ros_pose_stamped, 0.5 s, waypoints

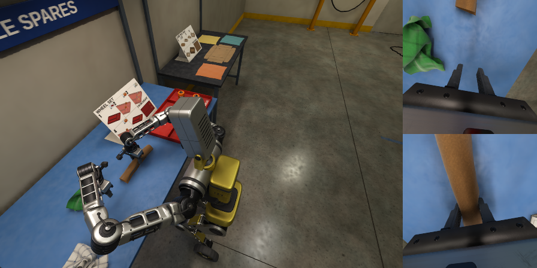R 490 5 30, 0 0 -100, 100 -2 0, 37. L 451 273 132, 0 0 -100, -100 0 0, 33. Base. Camera -131 475 1005, 25 -63 -74, -93 -37 0
right_pose: {position: {x: 0.4897, y: 0.0054, z: 0.0298}, orientation: {x: -0.713, y: -0.701, z: 0.000, w: 0.000}}
right_gripper: {position: 0.0370}
left_pose: {position: {x: 0.4513, y: 0.2733, z: 0.1319}, orientation: {x: 0.707, y: -0.707, z: 0.003, w: 0.000}}
left_gripper: {position: 0.0335}
base: {forward: 0.0000, left: 0.0000, turn_left: 0.000}

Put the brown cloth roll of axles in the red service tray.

right_pose: {position: {x: 0.4805, y: -0.0108, z: 0.0855}, orientation: {x: -0.705, y: -0.709, z: -0.001, w: 0.000}}
right_gripper: {position: 0.0281}
left_pose: {position: {x: 0.4510, y: 0.2732, z: 0.1322}, orientation: {x: 0.707, y: -0.707, z: 0.003, w: 0.000}}
